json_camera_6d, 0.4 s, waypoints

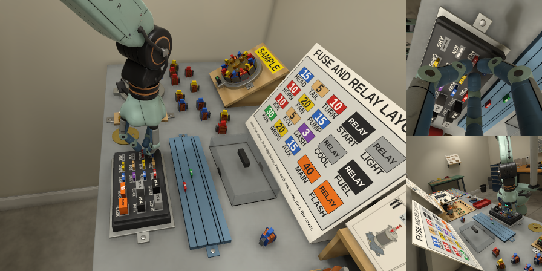R -143 25 628, -16 75 65, 96 -3 27, 9, tips 0 -11 147, 11 7 147, -11 6 147. Base. Camera 520, 9 -74 -66
{"arm": {"position": [-0.143, 0.025, 0.628], "rotation": [-0.223, -0.664, 0.713, 0.962, -0.032, 0.271], "gripper": 0.009, "thumb": [0.000, -0.011, 0.147], "index": [0.011, 0.007, 0.147], "middle": [-0.011, 0.006, 0.147]}, "base": [0.000, 0.000, 0.000]}

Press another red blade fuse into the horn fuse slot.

{"arm": {"position": [-0.143, 0.027, 0.630], "rotation": [-0.222, -0.665, 0.713, 0.962, -0.032, 0.270], "gripper": 0.000, "thumb": [0.000, -0.004, 0.147], "index": [0.004, 0.002, 0.147], "middle": [-0.004, 0.002, 0.147]}, "base": [0.000, 0.000, 0.000]}
